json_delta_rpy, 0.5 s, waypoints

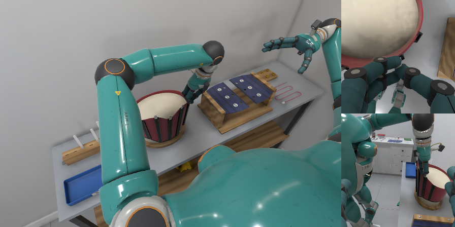R 400 -346 413, -22 96 -16, 97 24 10, 126, tips 0 -75 146, 12 74 147, -12 74 147. L 467 -36 258, 21 16 -96, 23 -97 -11, 0, tips 0 4 144, 12 -4 146, -12 -4 144. Base. Camera -42 191 804, 64 -17 -75, -31 -95 -4

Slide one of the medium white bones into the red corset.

{"right": {"position": {"x": -0.1, "y": 0.1, "z": 0.0}}, "left": {"position": {"x": 1.1, "y": 1.6, "z": -15.3}, "rotation": {"roll": 0.5, "pitch": 0.3, "yaw": -0.3}, "thumb": {"thumb_x": 0.0, "thumb_y": -7.5, "thumb_z": -3.4}, "index": {"index_x": 0.0, "index_y": 9.1, "index_z": -4.1}, "middle": {"middle_x": 0.0, "middle_y": 4.2, "middle_z": -2.1}}, "base": {"forward": 0.1, "left": 0.2, "turn_left": 0.0}}
